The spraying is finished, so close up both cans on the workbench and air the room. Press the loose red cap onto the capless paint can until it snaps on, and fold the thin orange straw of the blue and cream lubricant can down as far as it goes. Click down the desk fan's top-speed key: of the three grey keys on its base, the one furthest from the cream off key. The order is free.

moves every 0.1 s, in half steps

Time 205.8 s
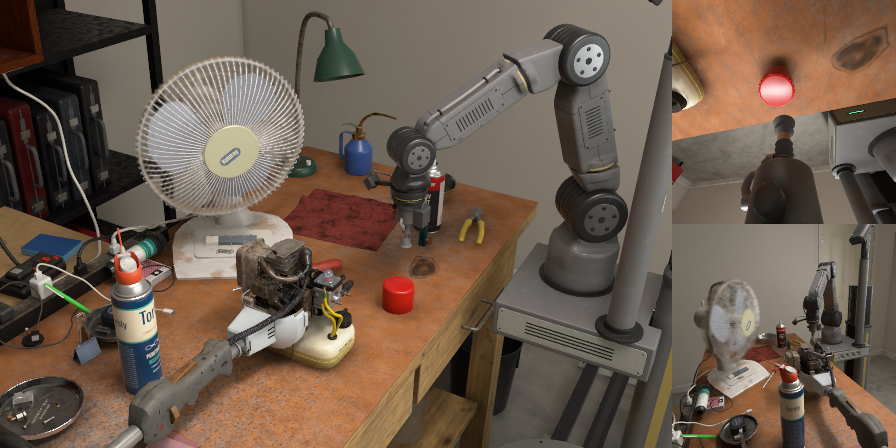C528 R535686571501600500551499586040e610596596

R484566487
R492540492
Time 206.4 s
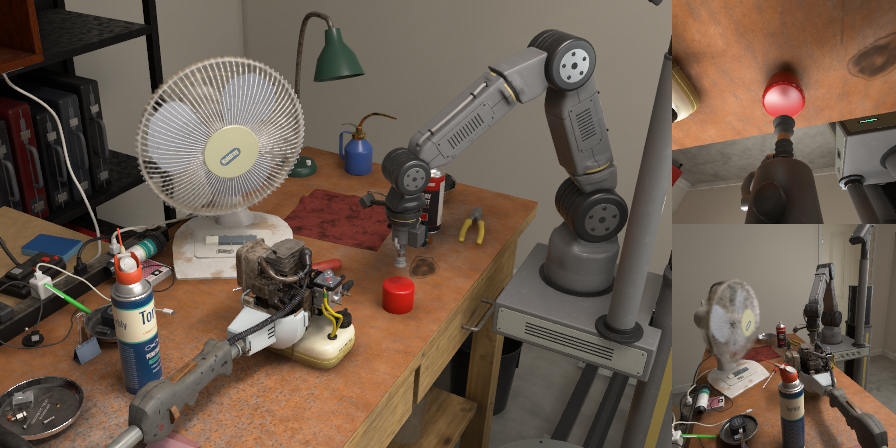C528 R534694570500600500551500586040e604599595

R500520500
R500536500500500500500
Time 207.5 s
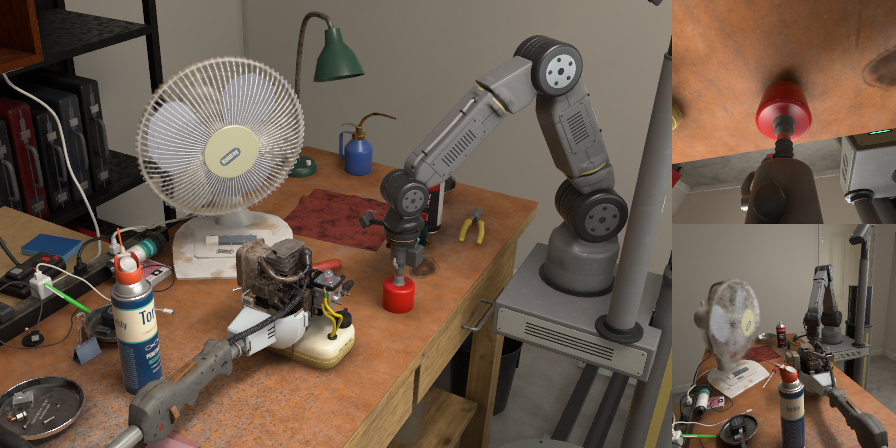C528 R534703571500600500551500586000e599601595

R513434540
R517424557
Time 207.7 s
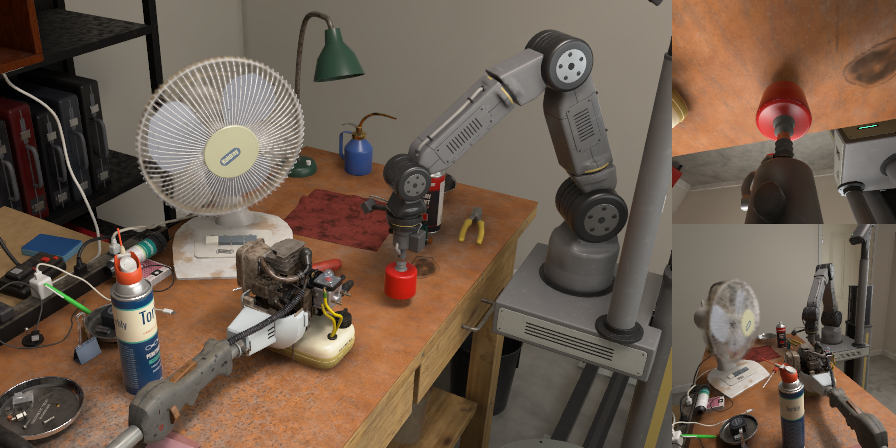C528 R535696575500600500551500586000e605598596

R518420564
R520420565
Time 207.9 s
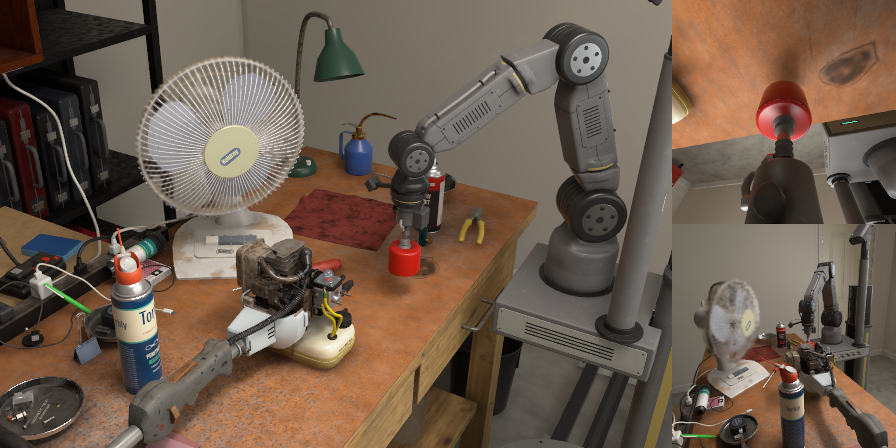C528 R537687582500600500551500586000e612596598

R520422565
R520426570
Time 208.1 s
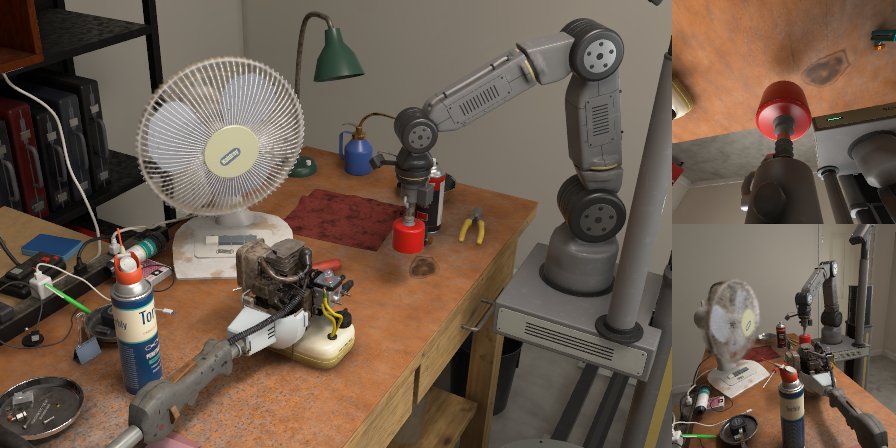C528 R539678590500600500552500586000e619594599

R521434574
R523442579
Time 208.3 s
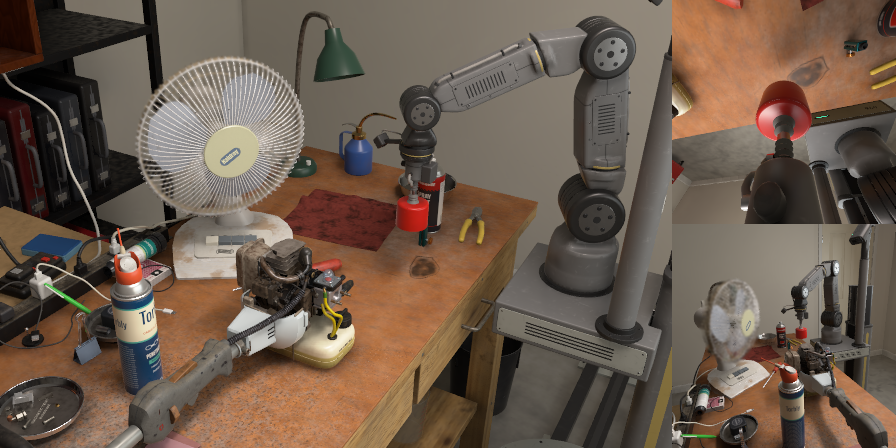C528 R542670598500600500551500586000e625594600

R527450585
R527458590
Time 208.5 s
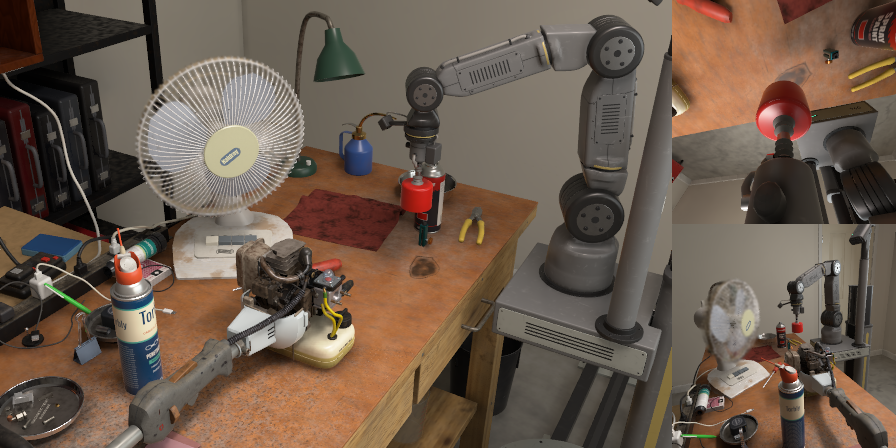C528 R545665607500600500551500586000e629593600

R527466594
R526474596
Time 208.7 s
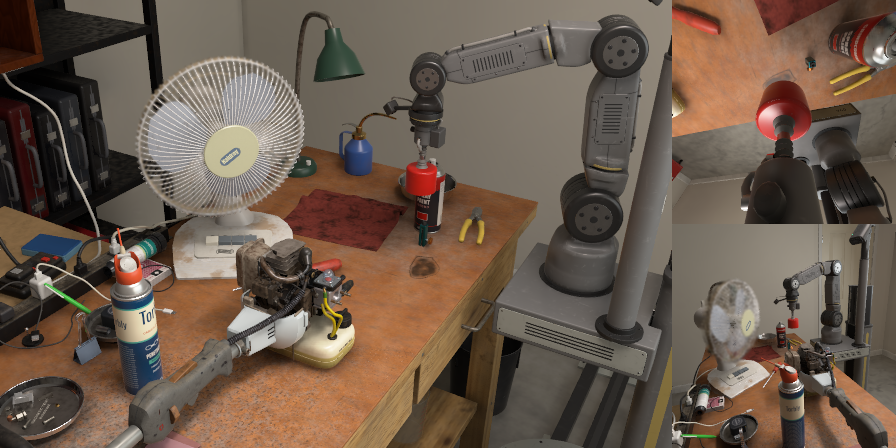C528 R548661618500600500551500586000e631593601

R528480597
R530484598
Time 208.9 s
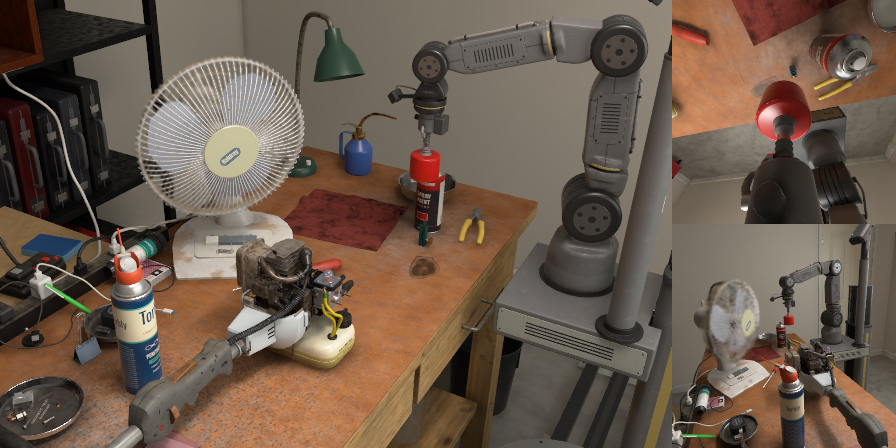C528 R551658629500600500551500586000e632593601

R530490598
R527494594
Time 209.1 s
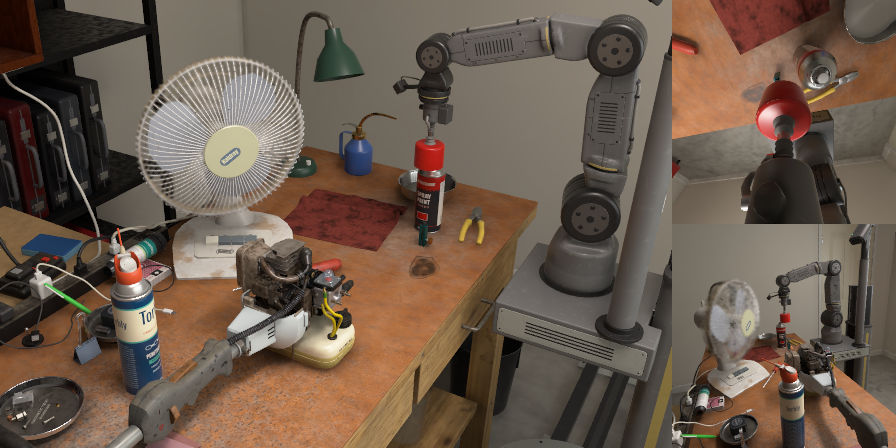C528 R554657640500600500551500586000e631593602

R522498577
R516500555
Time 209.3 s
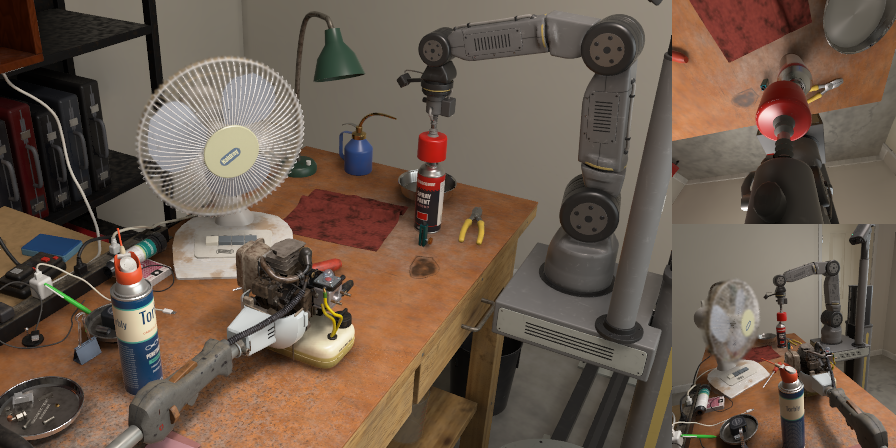C528 R557657649500600500551500586000e630593603

R510500528
R503500508
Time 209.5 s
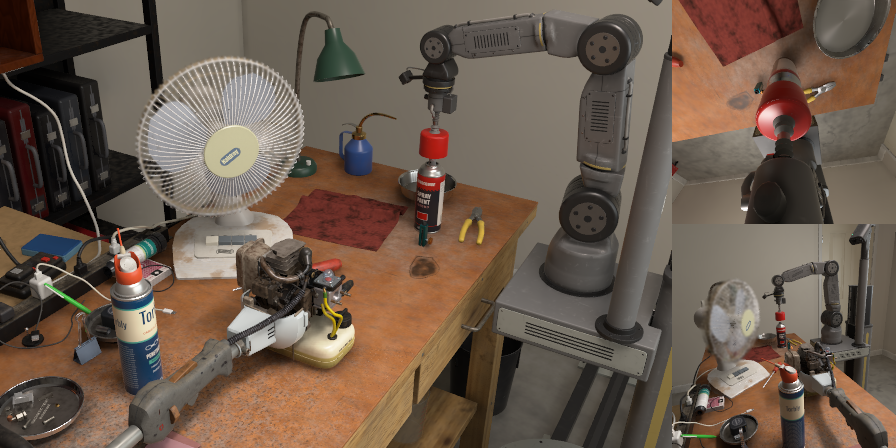C528 R558657653500600500552500586000e629593604

R500500500
hold
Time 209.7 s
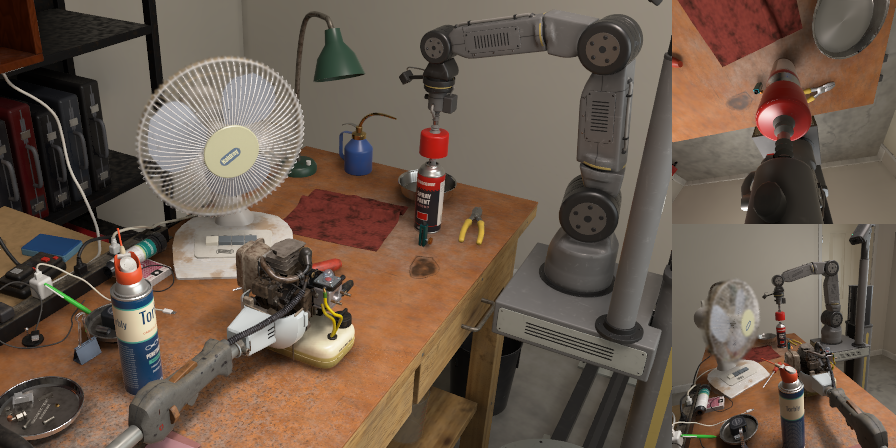C528 R558657653500600500551500586000e629593604

R500504500
R500522500
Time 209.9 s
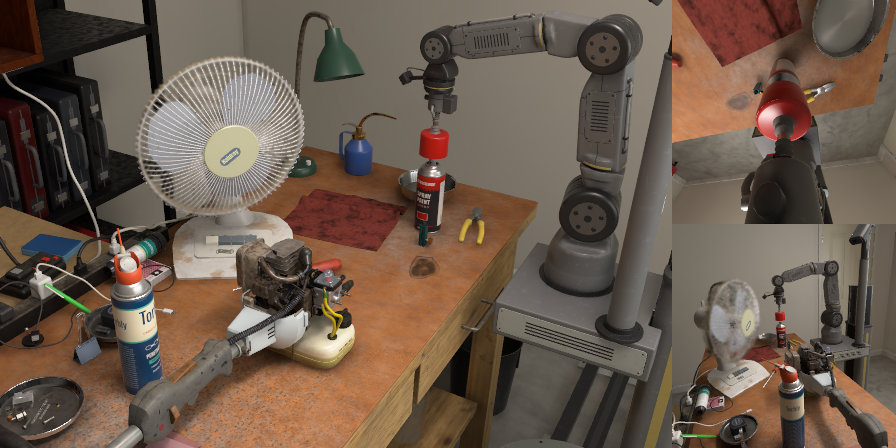C528 R558658653500600500551500586000e629593604

R500540500
R498544499
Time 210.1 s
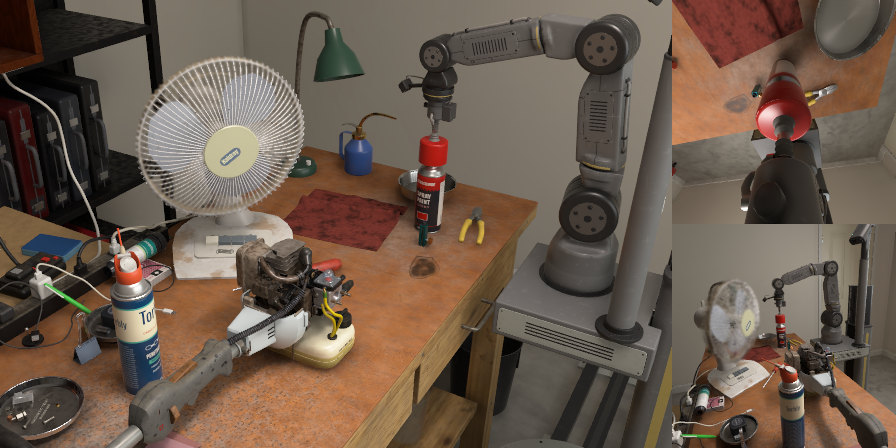C528 R558663653500600500551500586000e628593604

R500538500
R500530500
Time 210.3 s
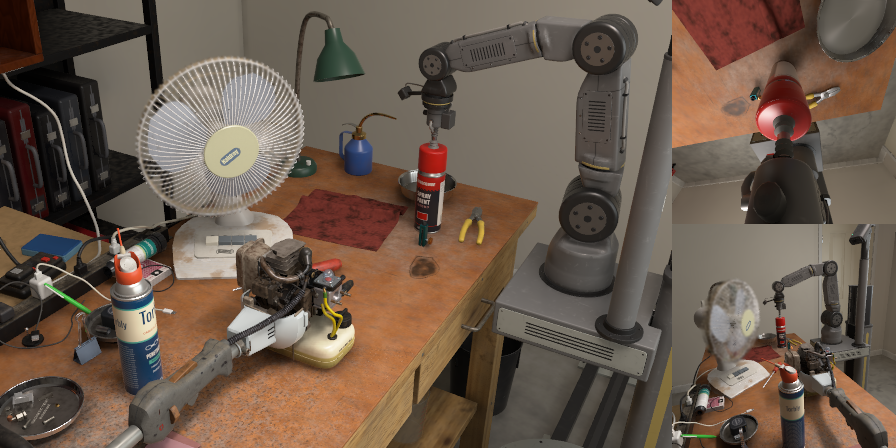C528 R558667653500600500551500586000e627594605

R500526500
R500522500
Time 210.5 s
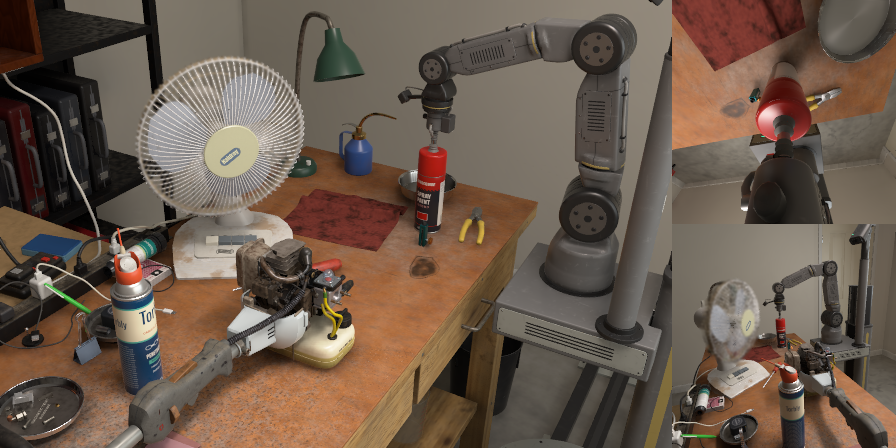C528 R558668653500600500551500586000e627594605

R500526500
R500526500
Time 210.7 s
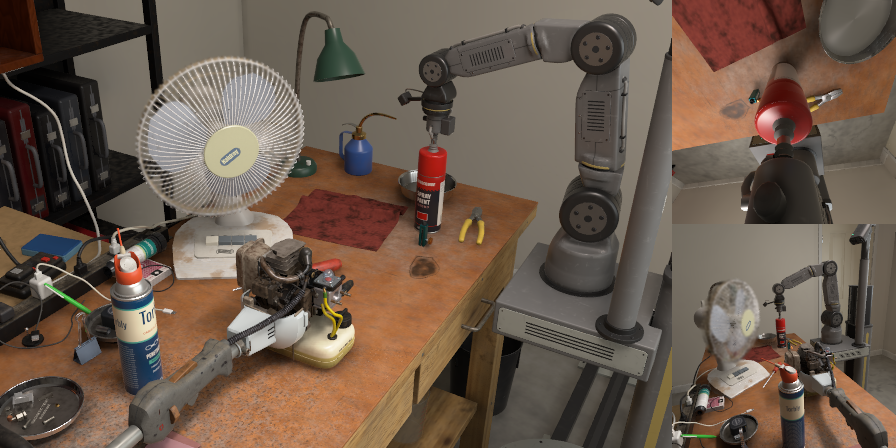C528 R558670653500600500551500586000e626594605

R500518500
R500508500
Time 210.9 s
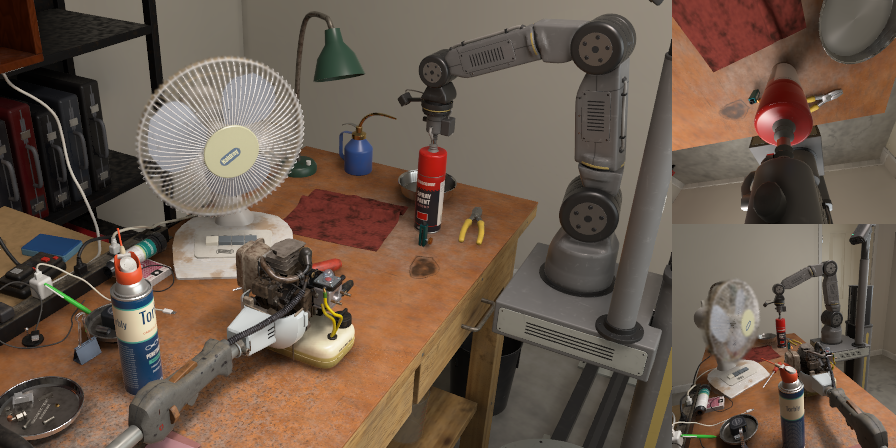C528 R558670653500600500551500586000e626594605

R500500500
R500492500
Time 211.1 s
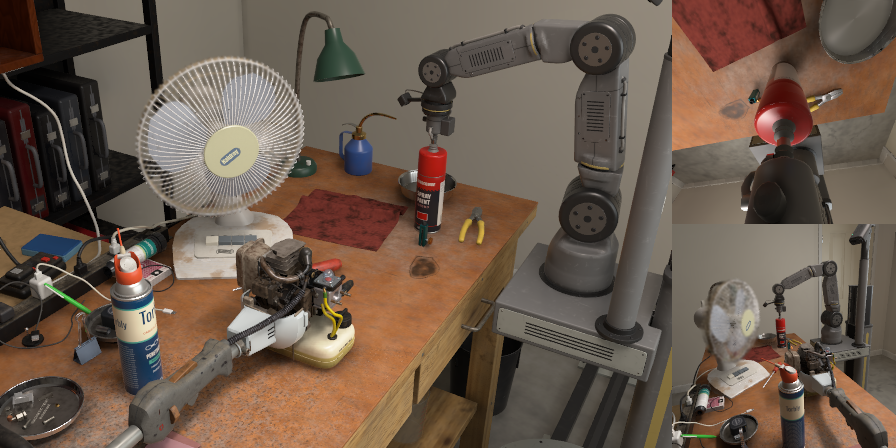C528 R558670653500600500551500586000e626594605

R500486500
hold
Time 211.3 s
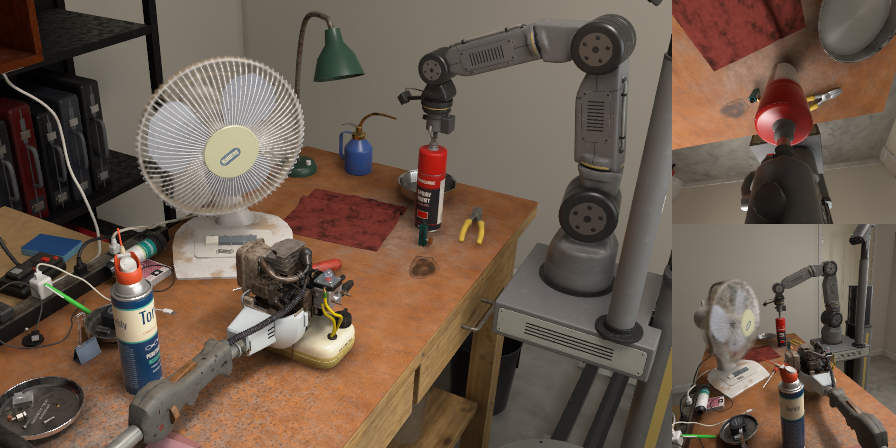C528 R558668653500600500551500586000e626594605

R500494500
hold
hold
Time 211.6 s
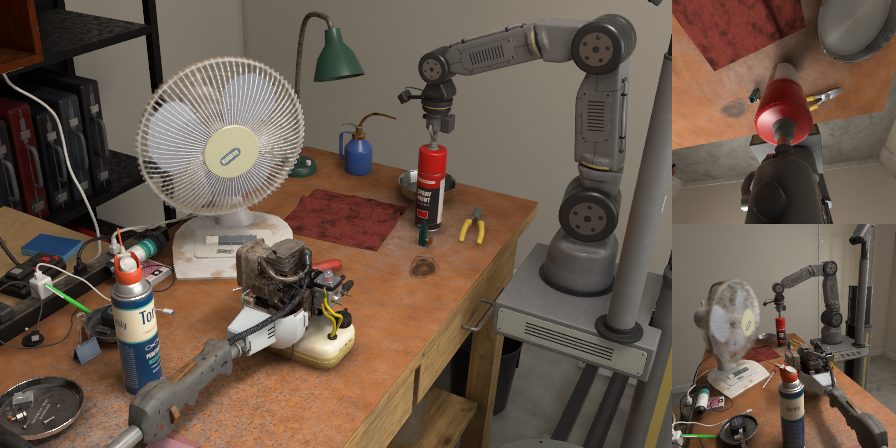C528 R558668653500600500551500586000e627594605

R500504500
R500510500
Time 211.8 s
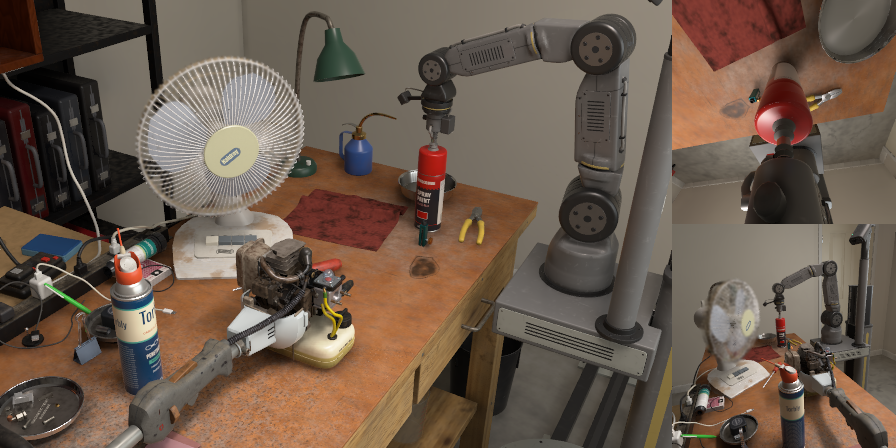C528 R558669653500600500551500586000e626594605

R500508500
R500502500500500500530
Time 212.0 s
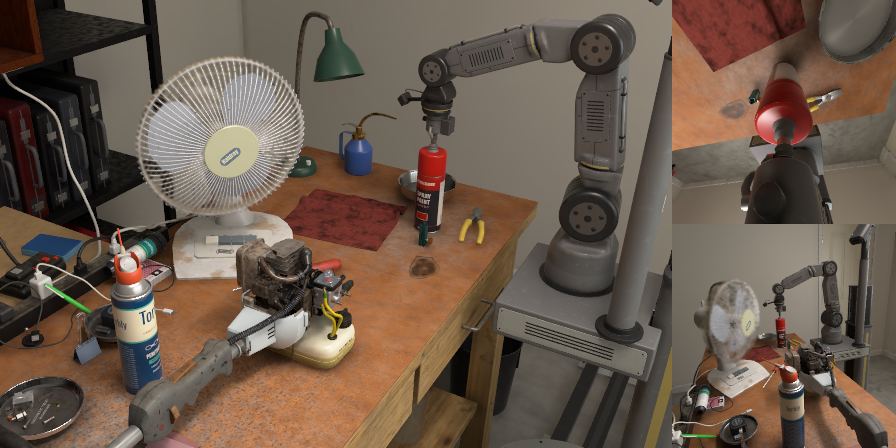C528 R558669653500600500551500586000e626594605

R500502500
hold
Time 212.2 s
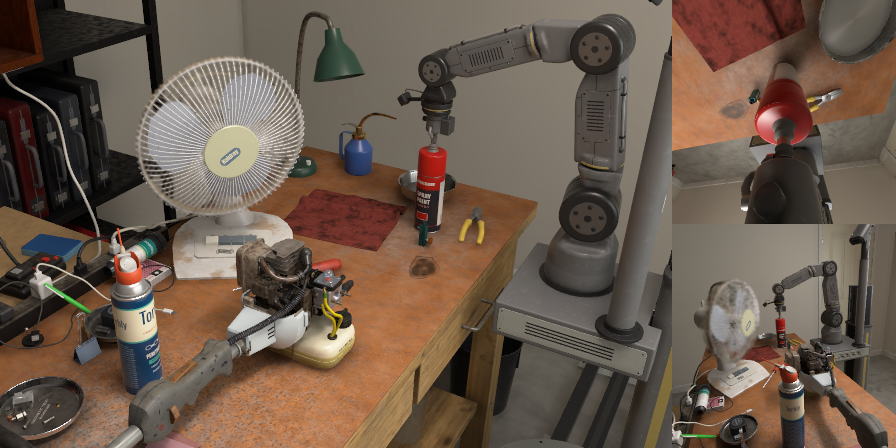C528 R558669653500600500551500586040e626594605

hold
hold
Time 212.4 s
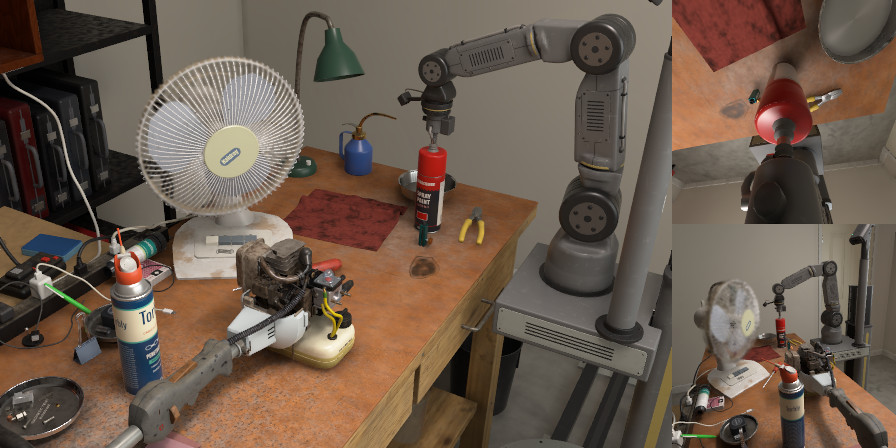C528 R558669653500600500551500586040e626594605

hold
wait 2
R480490491497506507500
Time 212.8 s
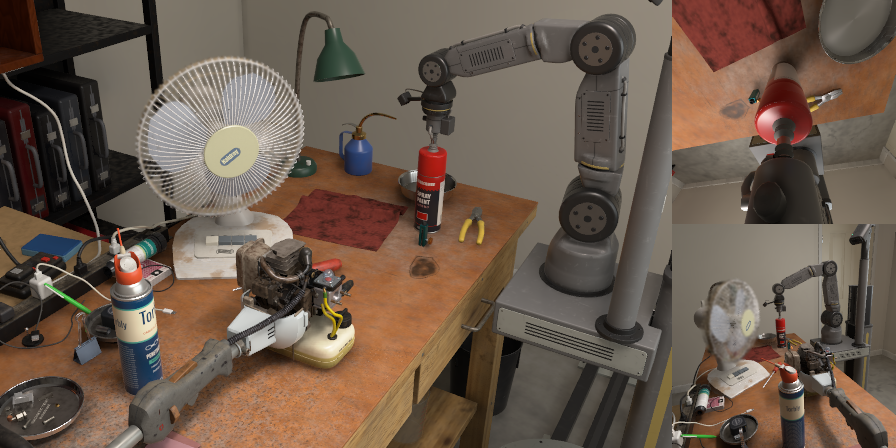C528 R557669653499600500552501585040e626594605

R454480480496510515500
R428488471495516522500
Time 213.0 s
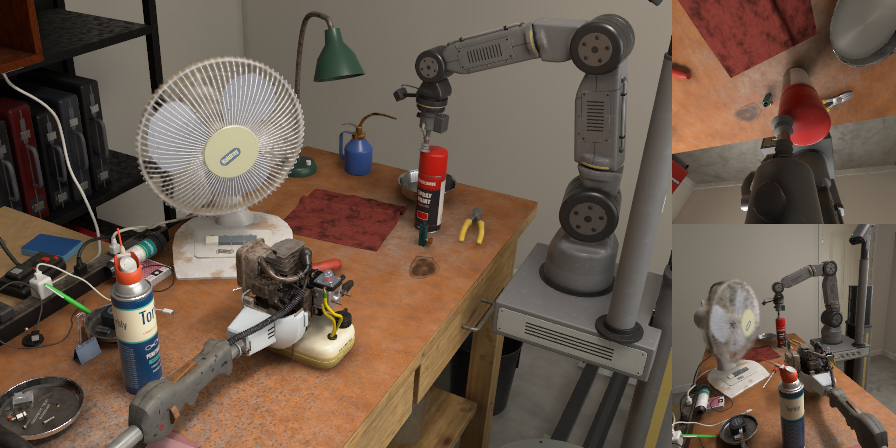C528 R551667650492600498556506583040e626594605

R408498465495520526500
R401508462494520528500
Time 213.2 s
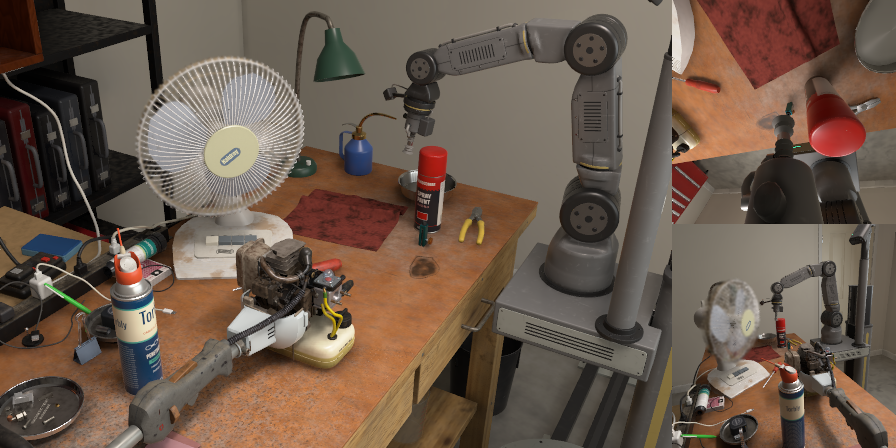C528 R540667646482598497561513578040e623594606

R399516461494520530500
R399522461494522530500
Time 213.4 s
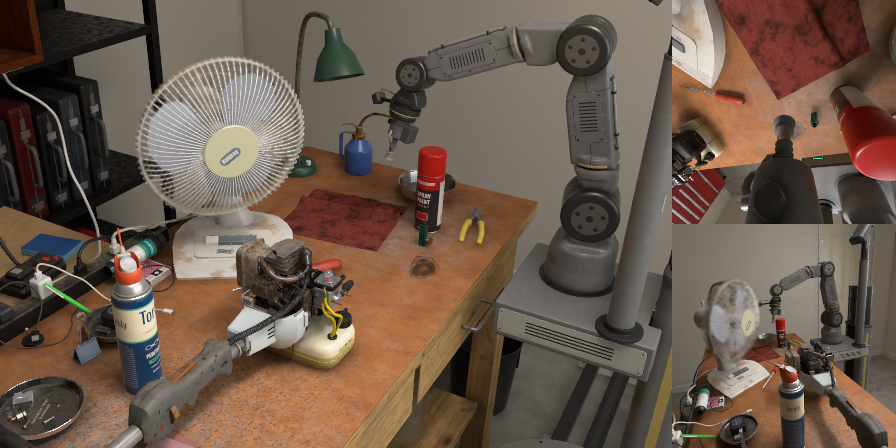C528 R529669641471596497565522572040e619595606

R401526462494522530500
R405532462493520532500
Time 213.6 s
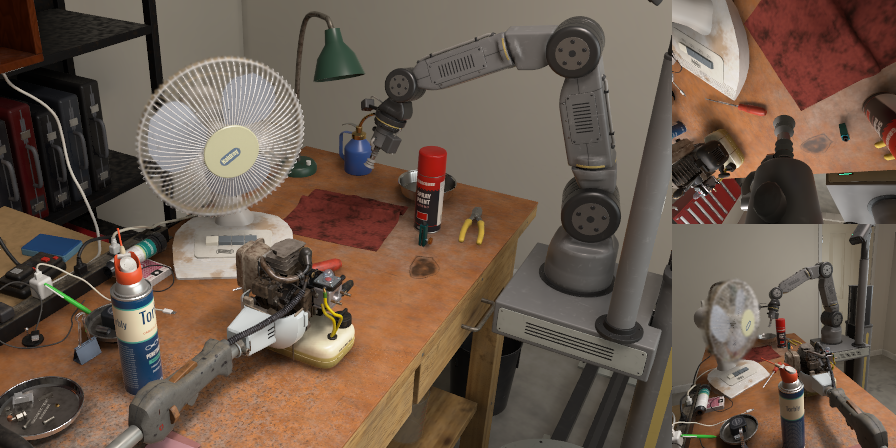C528 R518672637460592497568531566040e614596607

R407538462495520533500
R409542463496520531500e448516495
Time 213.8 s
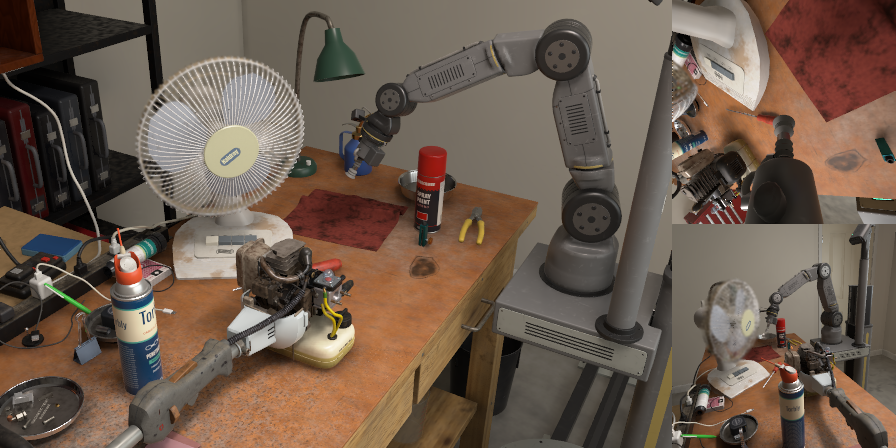C528 R508677633450587499569541560040e609597607

R412544462494520530500
R413546460494522530500
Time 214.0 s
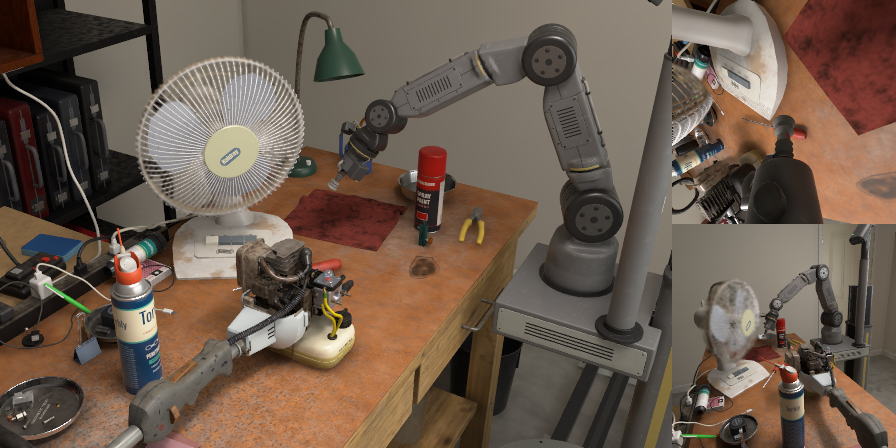C528 R498682629441581501568550553040e602599607

R412546462494522530500
R408546461494520530500
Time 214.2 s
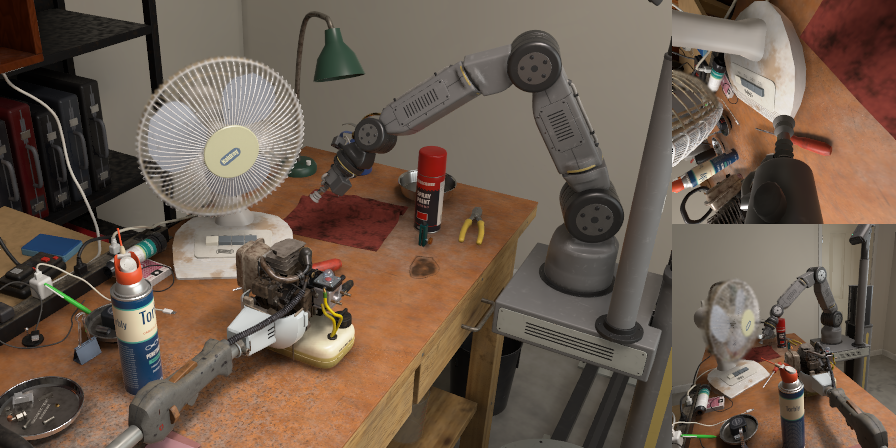C528 R488687624433574504567558547040e595603607

R408544461496522531500
R407542462496522531500
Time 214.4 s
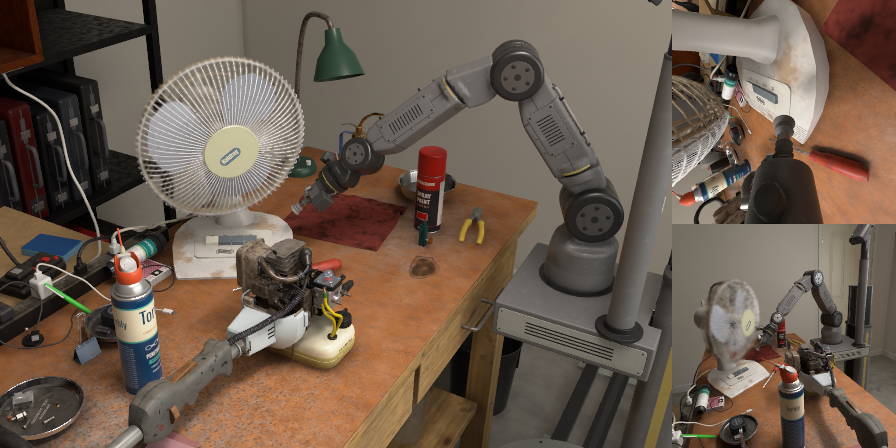C528 R478692620425566509563566540040e587607607

R408540467494520530500
R422534480496516524500
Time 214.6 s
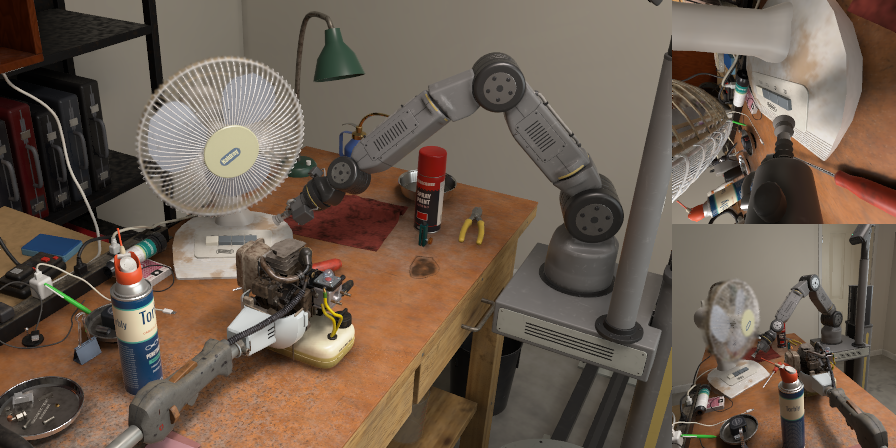C528 R468696617420559513559573534040e579613608

R442524488497512518500
R468512493497508512500
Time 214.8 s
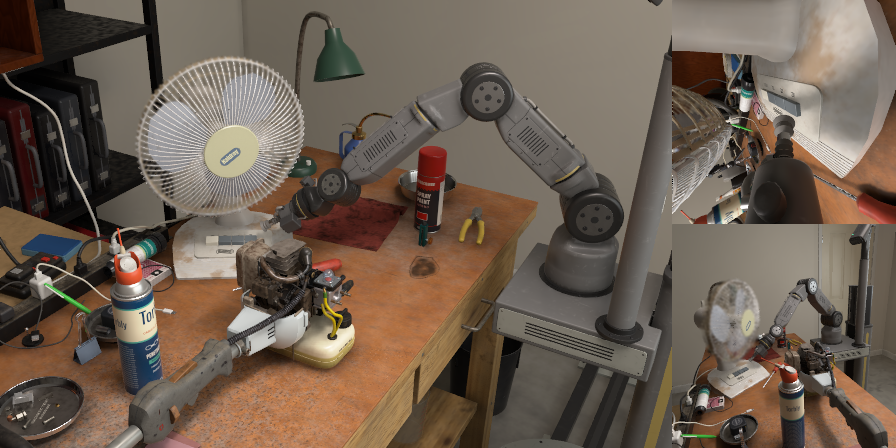C528 R462698616417554515556577530040e574618608

R489504500
hold
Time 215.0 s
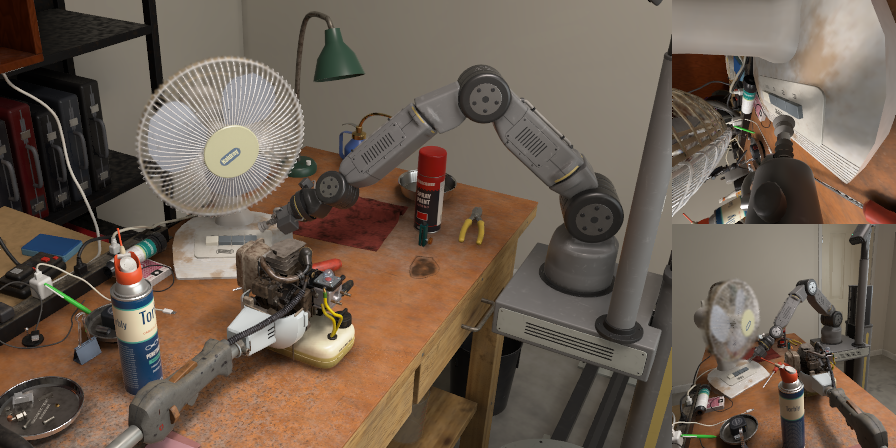C528 R462698616417553516556578530040e573620609

hold
R481506503
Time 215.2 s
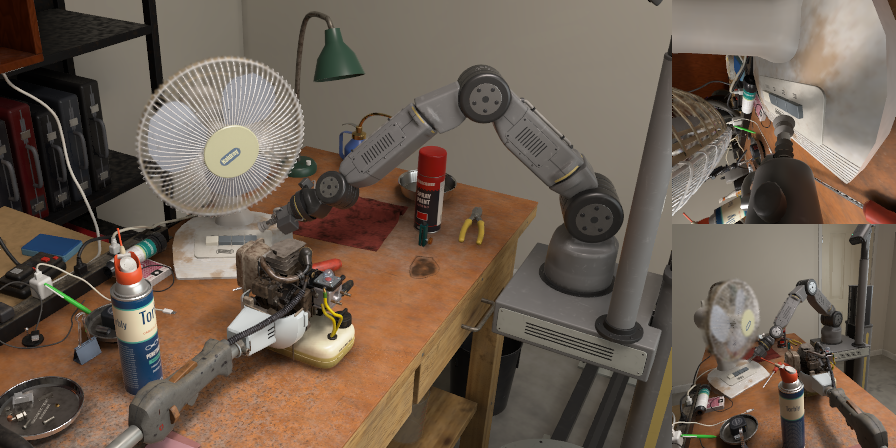C528 R461698616417553516555578530040e573620609

R465512505
R466518503
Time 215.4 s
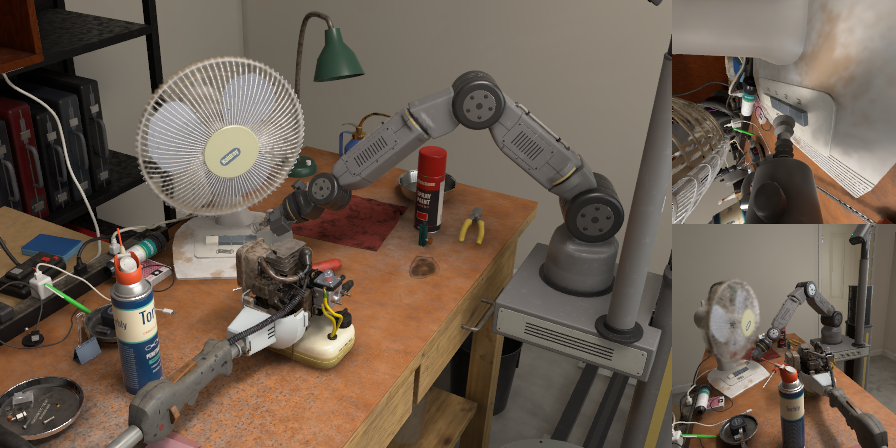C528 R457700616417553516556578530040e570622608

R479520504
R491520501
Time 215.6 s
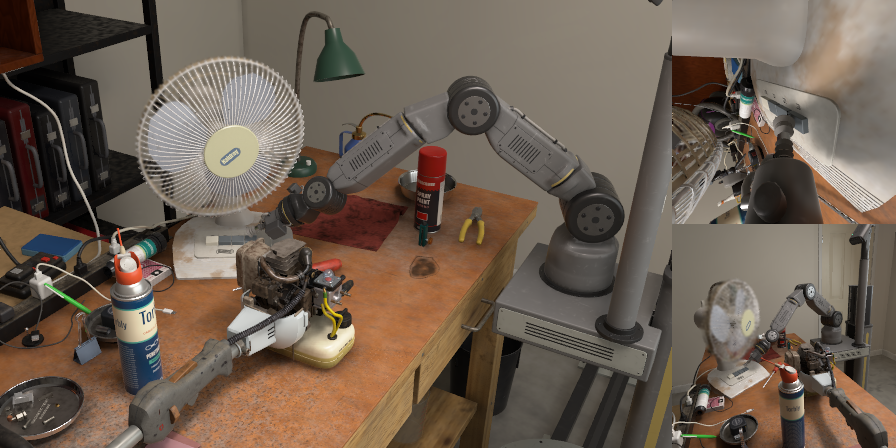C528 R455703616417553516556578530040e568625608

R497518501
R500510500
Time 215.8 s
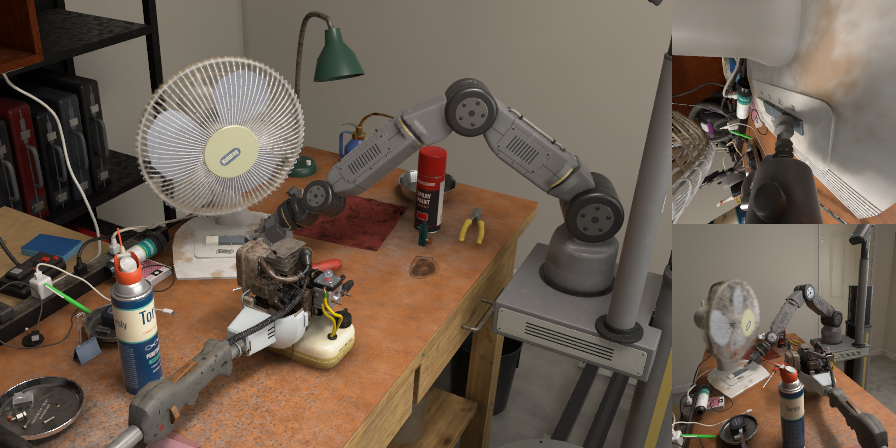C528 R455704616417553516555578530040e567626609

hold
hold
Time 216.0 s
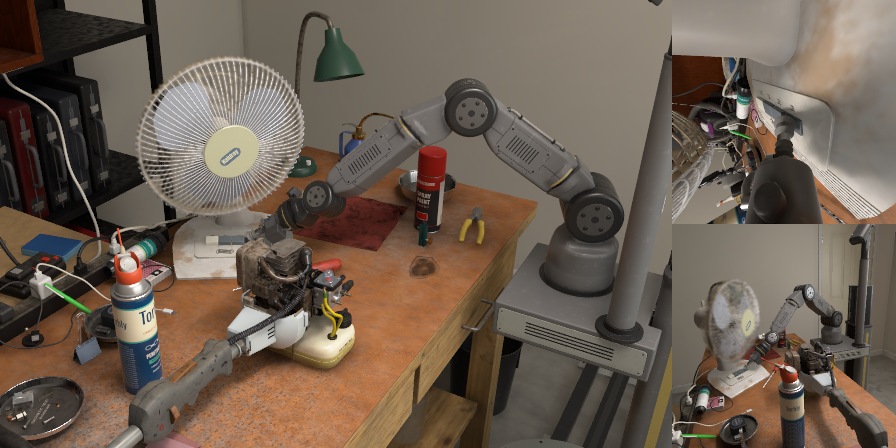C528 R455704616417553516555578530040e567627609

hold
hold
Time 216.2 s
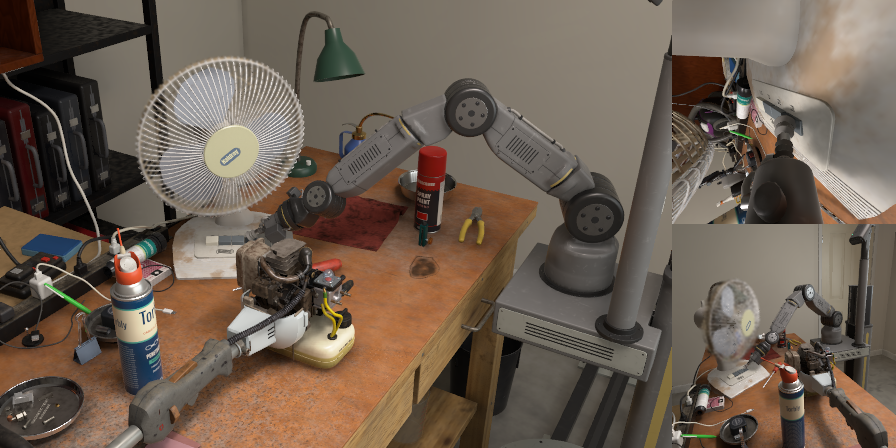C528 R455704616417553516555578530040e567627609

hold
R518486499499498502500
